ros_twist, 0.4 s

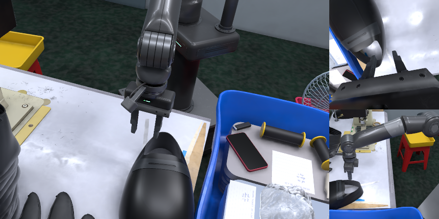R 559 615 881, 7 6 -100, 72 -70 1, 47. Camera 863 1114 1469, -44 -61 -66, -86 50 11

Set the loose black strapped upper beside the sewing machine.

twist: {linear: {x: 0.007, y: 0.011, z: -0.054}, angular: {x: 0.00, y: 0.00, z: 0.00}}
gripper: {position: 0.047}
